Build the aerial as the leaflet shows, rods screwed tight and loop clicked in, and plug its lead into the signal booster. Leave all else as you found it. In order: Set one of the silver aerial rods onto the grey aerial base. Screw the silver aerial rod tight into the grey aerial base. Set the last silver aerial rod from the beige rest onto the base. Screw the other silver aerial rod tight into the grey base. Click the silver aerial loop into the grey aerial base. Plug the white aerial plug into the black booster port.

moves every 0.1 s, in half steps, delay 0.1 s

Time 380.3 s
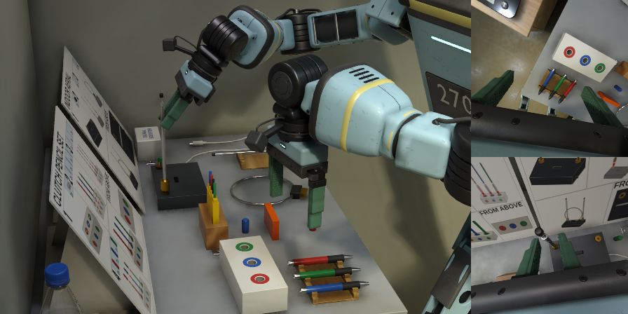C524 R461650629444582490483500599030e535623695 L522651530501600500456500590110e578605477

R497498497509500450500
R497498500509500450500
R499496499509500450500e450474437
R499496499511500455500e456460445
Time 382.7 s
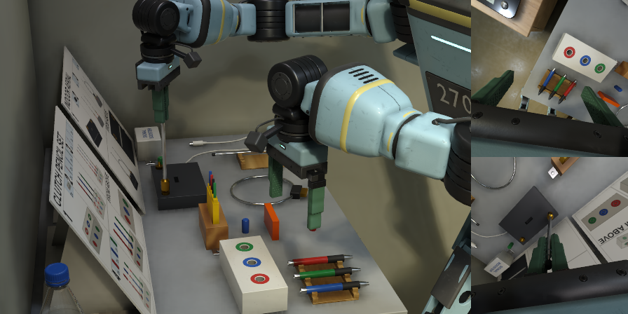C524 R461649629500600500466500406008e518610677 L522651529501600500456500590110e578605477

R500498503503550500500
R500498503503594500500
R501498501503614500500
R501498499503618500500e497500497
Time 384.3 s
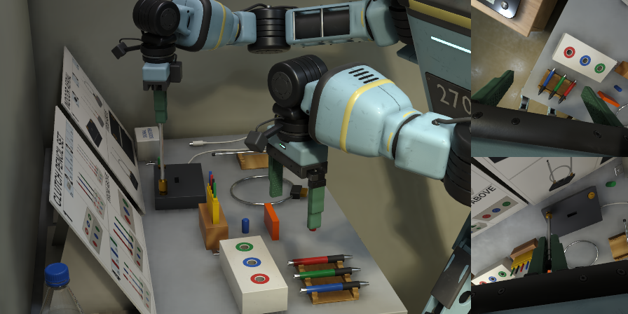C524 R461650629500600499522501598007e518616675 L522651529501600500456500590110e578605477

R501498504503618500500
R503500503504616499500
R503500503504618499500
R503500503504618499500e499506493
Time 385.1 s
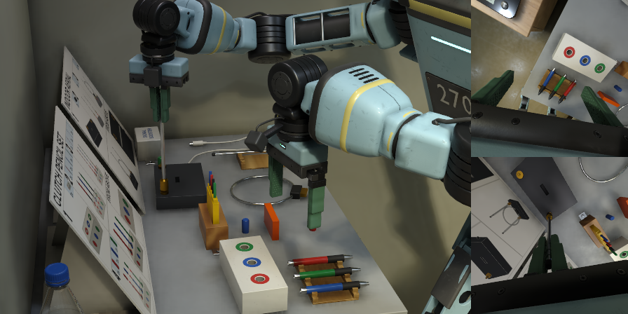C524 R460649629500600499592500461007e518620673 L522651529501600500456500590110e578605477

R503500503501512499500
hold
R500502500
hold
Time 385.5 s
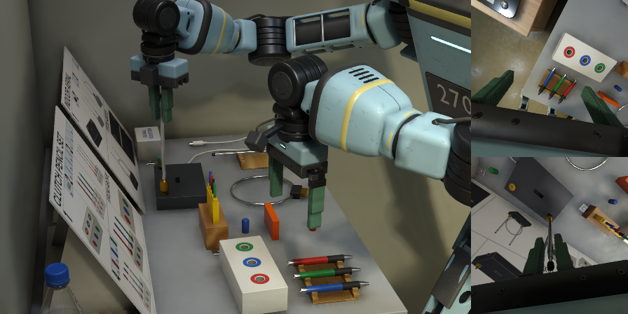C524 R461649629501600500584499446017e518621672 L522651530501600500456500590110e578605477

hold
hold
R500500500500450500500e499470516
R500500500500402500500e499442530
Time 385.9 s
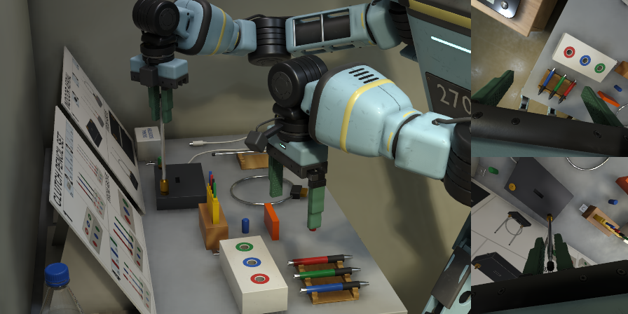C524 R461650629501600500587499450017e518621672 L522651530501600500456500590110e578605477

R500498503499384499500
R501500501497382497500e502480510
R501500499497382497500
R500498500497382500500
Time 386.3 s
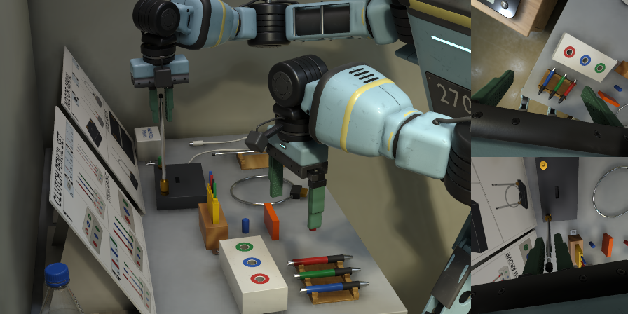C524 R461649629501600500594499534017e518613676 L522651530501600500456500590110e578605477

R500502500499382499500
R500500500499382499500
R501500499497382497500e499488504
R500500500497384497500
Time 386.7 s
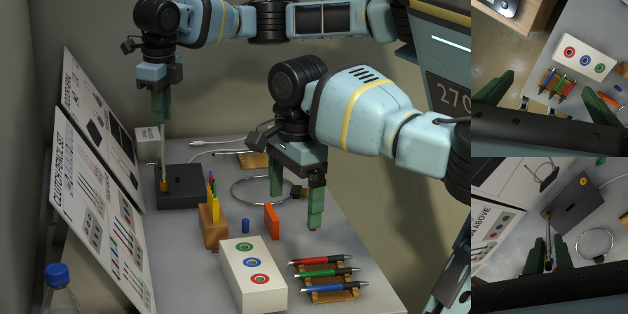C524 R461650629500600500532500595017e518612677 L522651530501600500456500590110e578605477

R500498500499382499500
R500498500499382499500
R500500500499384499500
R500500500499384499500
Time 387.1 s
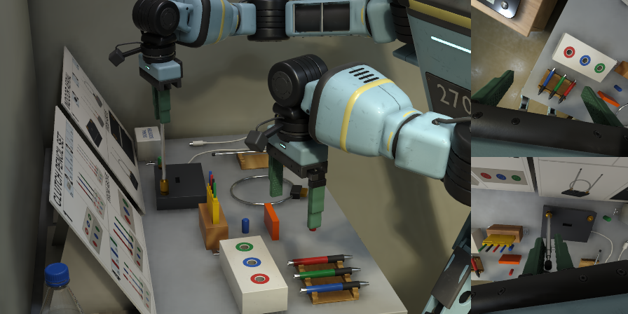C524 R461649629501600500447501585017e518610677 L522651530500600500456500590110e578605477

R501500499499382499500e500490503
R501500499499382499500
R500500500499382499500
R500500500499382499500
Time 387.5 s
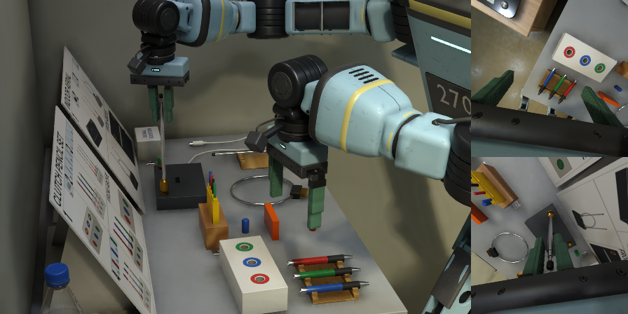C524 R461649629501600500401501513017e518609677 L522651530501600500456500590110e578605477

R500500500497382497500
R500500500497382497500
R500500500497382500500e501492504
R500500500497384500500
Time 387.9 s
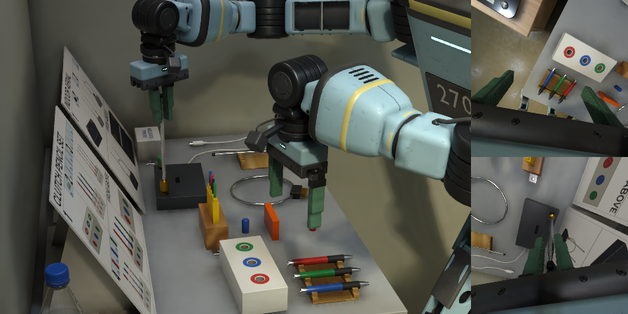C524 R461650629502600500428501431017e518609677 L522651530501600500456500590110e578605477

R501500501499382499500
R500502500499382499500
R500500500499382499500
R500500500499392499490e500492503
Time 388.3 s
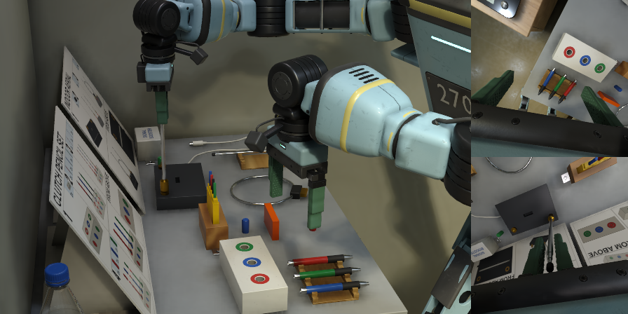C524 R461650629501600500508500400017e518608678 L522651530501600500456500590110e578605477

R500500500499432499500
R500498500499476499500
R500498500500496500500
R500498500501508501500
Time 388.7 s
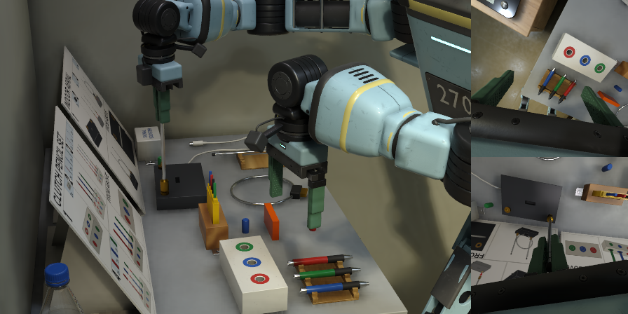C524 R461650629501600500548500412007e518607678 L522651530501600500456500590110e578605477

R500498500501550501500
R500500500501594501500
R500500500503612503500
R500500500503616503500e500500500
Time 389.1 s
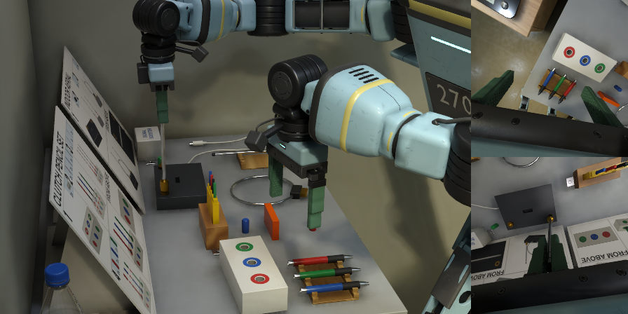C524 R461650628501600500503500400007e518607678 L522651529501600500456500590110e578605477

R500500503504618501500
R500500503504618501500
R500500503504618501500
R501500504506616500500
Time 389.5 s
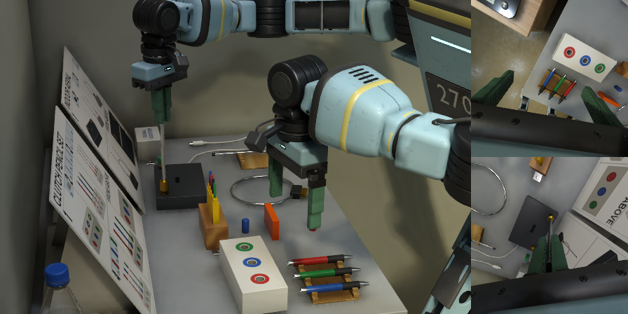C524 R461650628501600499425500434008e518608678 L522651529501600500456500590110e578605477

R503500503506616500500e499498499
R503500503504618499500
R501500504504618499500
R501500501504616499500
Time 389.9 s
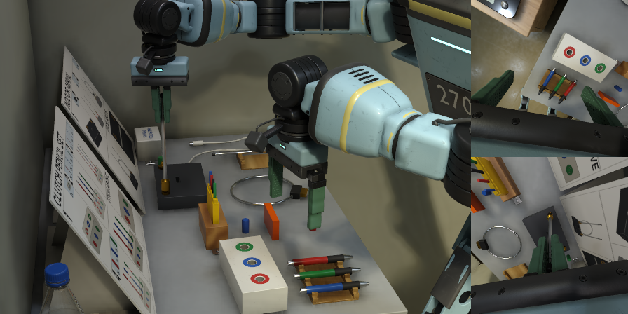C524 R461650628500600499401501517007e518609678 L522651529501600500456500590110e578605477

R501500501504616499500
R503500503503618500500
R501500501503618500500e501502499
R501500501503616500500
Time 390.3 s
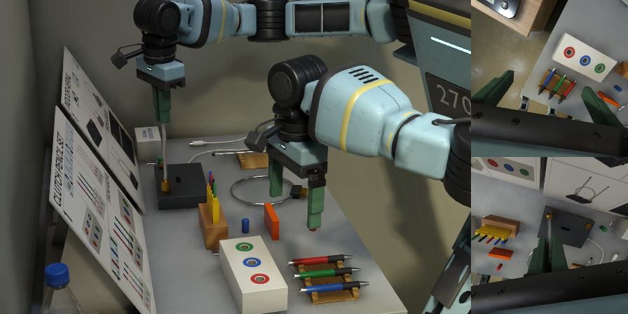C524 R461650628500600500450501587007e518611677 L522651529501600500456500590110e578605477

R501500501501616501500
R500500500501618501500e500502500
R500500500503618500500
R500500500504618501500
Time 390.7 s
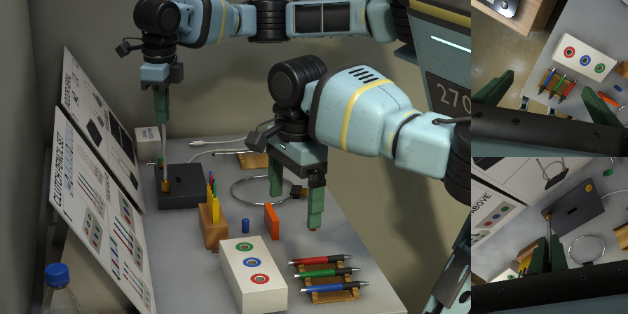C524 R461650629501600499536501593007e518611677 L522651530501600500456500590110e578605477

R500500500504616501500
R501500501504616501500
R501500501504616501500e499502499
R501500499504616501500
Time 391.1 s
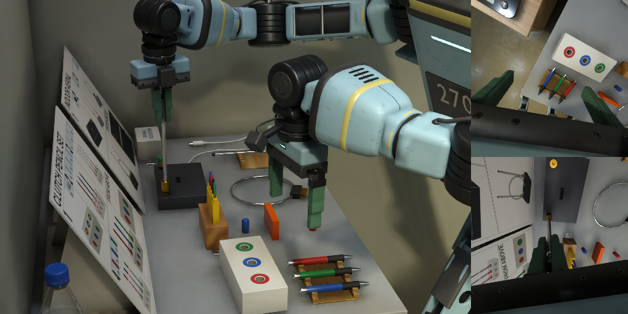C524 R461650629500600499595500532007e518613677 L522651530501600500456500590110e578605477

R501500499503618500500
R500500497503610500500
R499500499503574500500
R499500499500536500510
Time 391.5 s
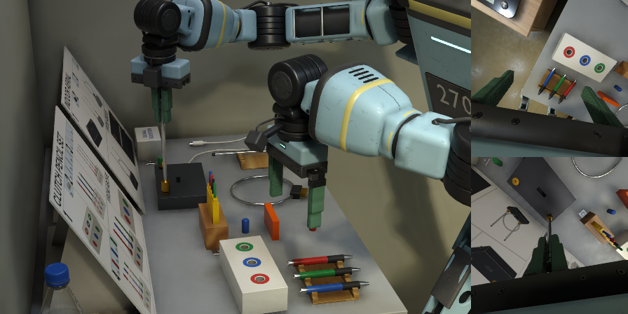C524 R461650629500600500588500452007e518614676 L522651530501600500456500590110e578605477

R501500499500512500500
hold
R500500500
hold
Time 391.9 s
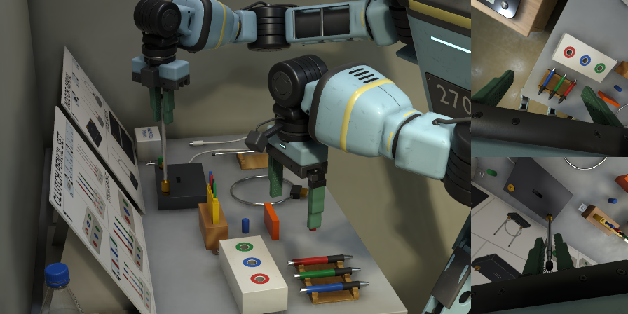C524 R461650629501600500583500444017e518615676 L522651529501600500456500590110e578605477

hold
R500500500500454500500e500490503
R500500500499408499500
R500500500499390499500
R501502501499388499500
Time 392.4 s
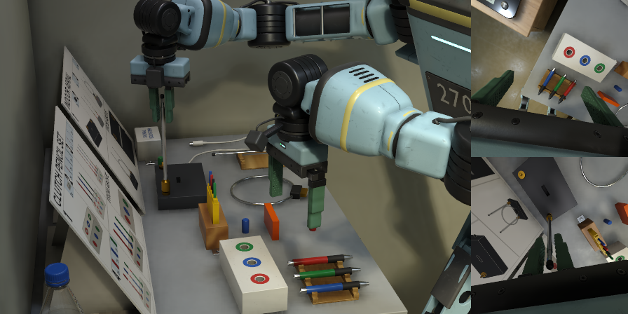C524 R461650629501600500599499485017e518613676 L522651529500600500456500590110e578605477

R501498501499390499500
R500498500499390499500
R500500500499390499500e499488504
R500500500500390497500
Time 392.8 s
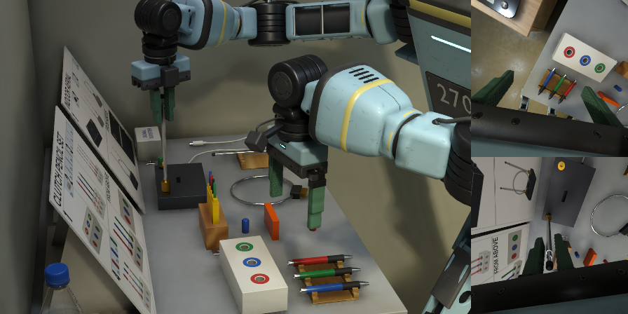C524 R462650629500600500577500564017e518613677 L522651530501600500456500590110e578605477

R500500500499390499500
R500500500499390499500
R501500501500388497500
R501500501500388497500
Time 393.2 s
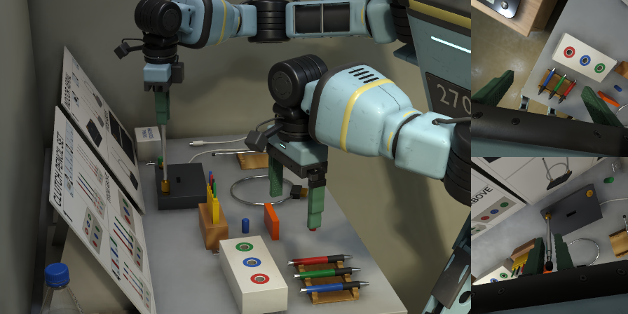C524 R462650629500600500505500600017e518611677 L522651530501600500456500590110e578605477

R500500500499390499500e500490503
R500500500499390499500
R500498500499390499500
R500500500499390499500
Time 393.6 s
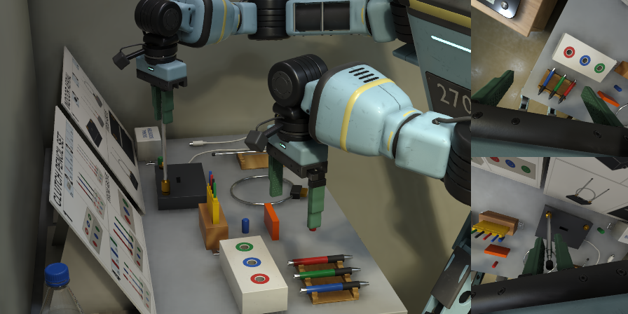C524 R462650629500600500429500570017e518610678 L522651530500600500456500590110e578605477

R500500500499390499500
R501500501499388499500
R501500501500390497500e500490503
R500500500500390497500
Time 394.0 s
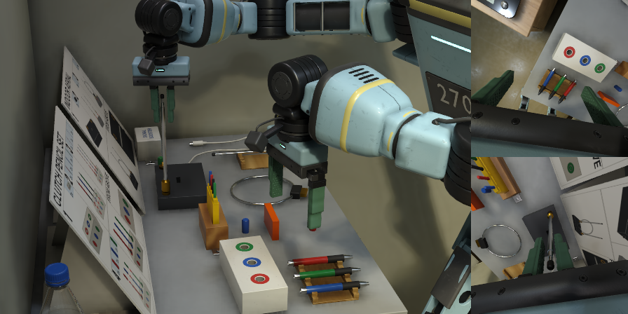C524 R462650629500600500400500494017e518609678 L522651530501600500456500590110e578605477

R500498500499390499500
R500500500499390499500
R500500500499390499500
R500500500499388499500
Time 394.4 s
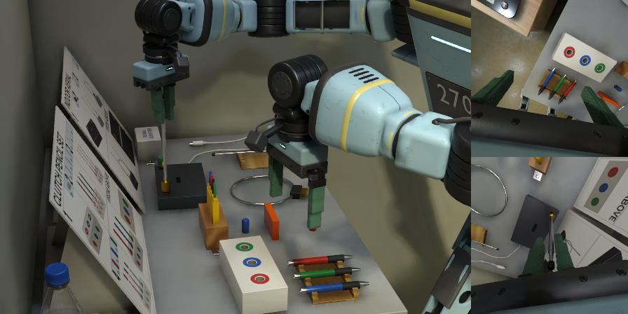C524 R462650629500600500437501422017e518608678 L522651530501600500456500590110e578605477

R500500500499388499500e500490503
R501500501499390499500
R501498501499390499500
R500500500499398499490
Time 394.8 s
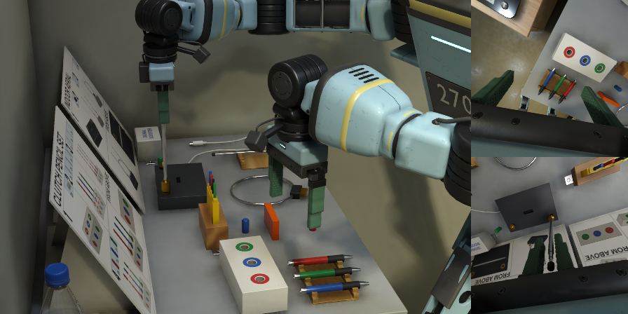C524 R462649629500600500516500401017e518607679 L522651530501600500456500590110e578605477

R500500500499436499500
hold
R500500500500496500500
R500500500501508499497
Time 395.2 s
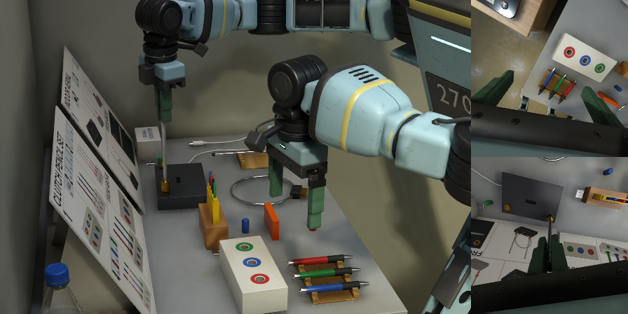C524 R462649629500600500552500415008e519607679 L522651530501600500456500590110e578605477

R500500500503550500500
R500500500501594501500
R500500500503612503500e501498501
R499500501503616503500
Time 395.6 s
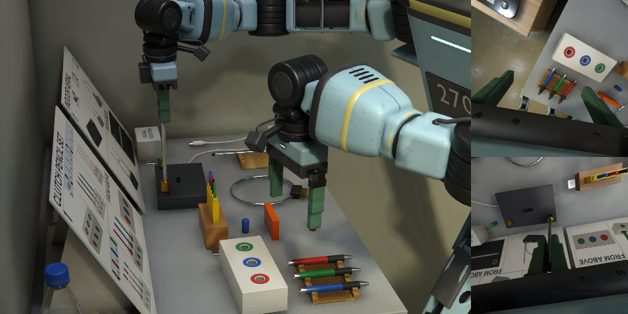C524 R462649629501600499508499400007e518608679 L522651529501600500456500590110e578605477

R500500503503618503500
R500500503504618501500
R500502503506616500500
R501502504506616500500e499500499
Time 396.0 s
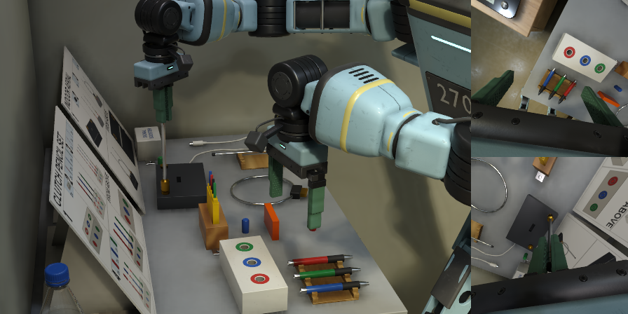C524 R462649628501600498428499431007e519608679 L522651529501600500456500590110e578605477

R503502503506616500500
R503502500506616500500
R504502499506616500500
R504502499504618499500
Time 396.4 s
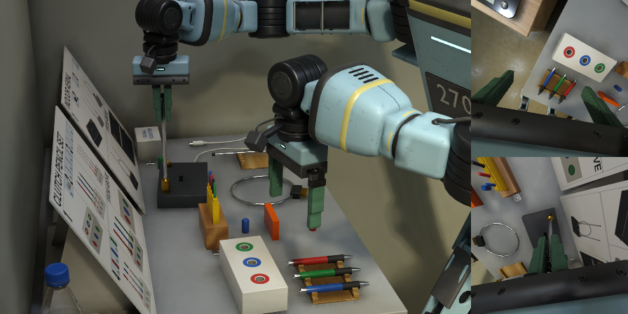C524 R461649629499600499401499511007e519609679 L522651530501600500456500590110e578605477

R506502500503618497500e497500494
R504502501503616497500
R504504499503616497500
R504504499501618499500
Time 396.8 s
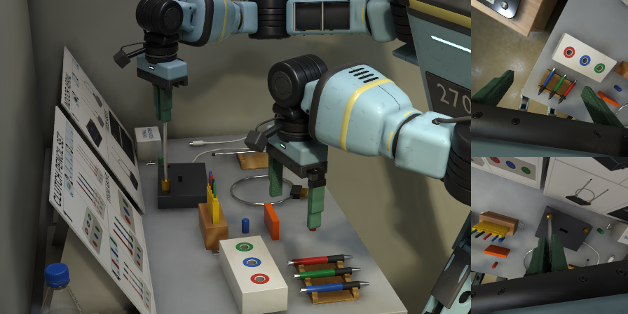C524 R462649629499600500446500584007e519609679 L522651530501600500456500590110e578605477

R503504500501616499500
R503504500501616499500e497502497
R503504500504616499500
R504504501504616499500
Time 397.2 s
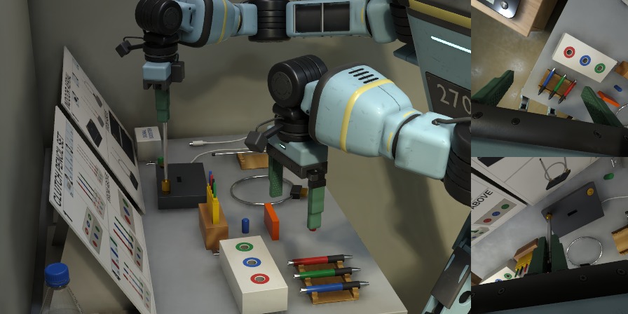C524 R462649629500600499530501595007e519611678 L522651530501600500456500590110e578605477

R504504501503616500500
R503504500503616500500
R503504500504618499500e497502494
R503502500504616499500
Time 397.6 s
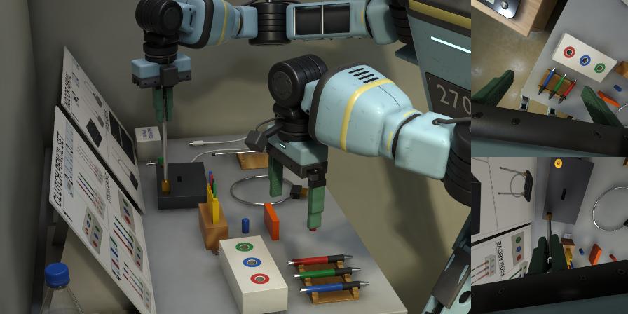C524 R462649629500600499593501537007e519613678 L522651530501600500456500590110e578605477

R504502501504616499500
R504502499504610499500
R504502499504574499500
R504502499503536497510
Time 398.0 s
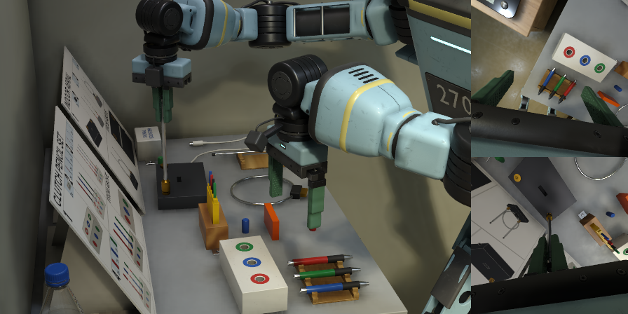C524 R462650629499600499590500457007e519614677 L522651530501600500456500590110e578605477

hold
hold
hold
hold
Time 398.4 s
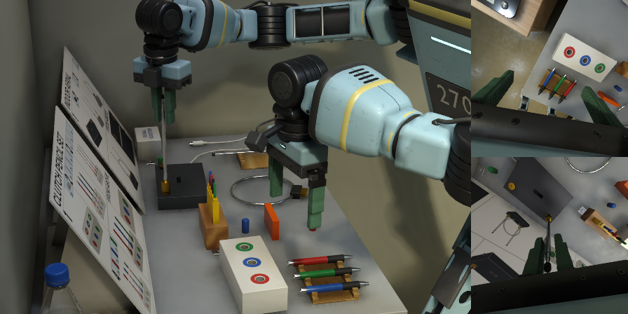C524 R462650629501600500586499449017e519614677 L522651529501600500456500590110e578605477

R499500501500500500500
hold
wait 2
R500500500500450500500
R500500500499400499500e500476508
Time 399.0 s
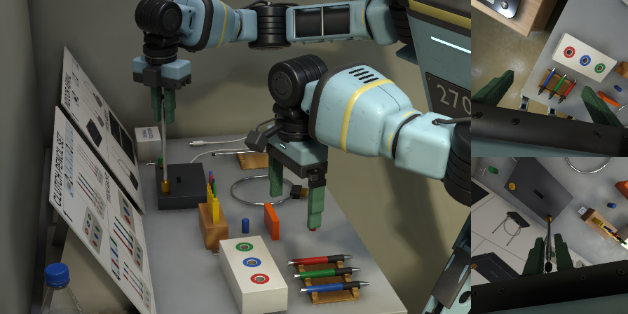C524 R462650629501600500586499449017e518614677 L522651530501600500456500590110e578605477

R500498500499384499500
R500498500499384499500
R501502499499382499500e500492503
R500500500499382499500
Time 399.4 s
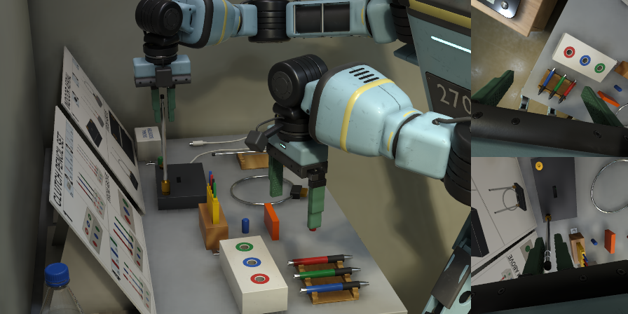C524 R462650629500600500596500527017e518611678 L522651530501600500456500590110e578605477

R500500500499382499500
R500500500499382499500
R500500500499382499500
R500500500499382499500e499490501
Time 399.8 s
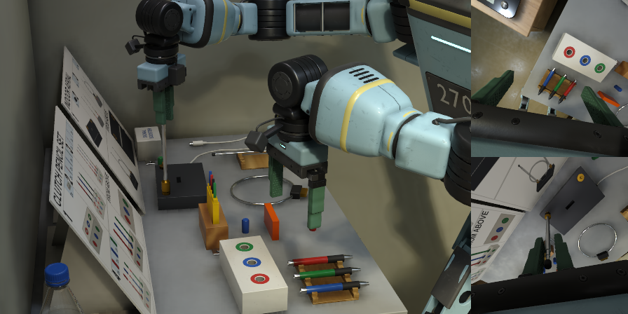C524 R462650629500600500540500592017e519610678 L522651530501600500456500590110e578605477

R500500500499380499500
R499498501500382497500
R500500500500382497500
R500500500499382499500
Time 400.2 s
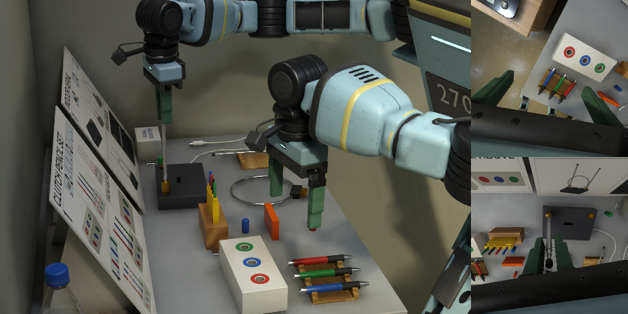C524 R462650629500600500453500588017e518609678 L522651530501600500456500590110e578605477

R500500500499382499500e500492503
R500500500499382499500
R500500500499382499500
R500500500499382499500
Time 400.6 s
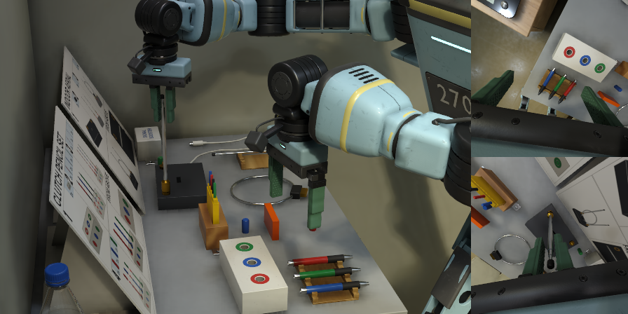C524 R462650629501600500402501519017e518608679 L522651530501600500456500590110e578605477

R500500500499382499500
R500500500499382499500e500490503
R500500500499382499500
R500498500499382499500
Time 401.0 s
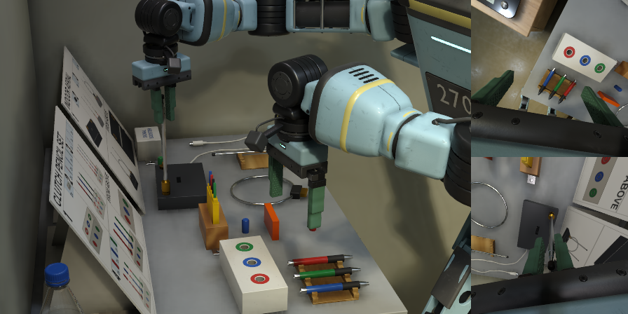C524 R462650629501600500424500435017e518607679 L522651530501600500456500590110e578605477

R500500500499382499500
R500500500499382499500
R500500500499382499500
R500498500499390499490e500492500
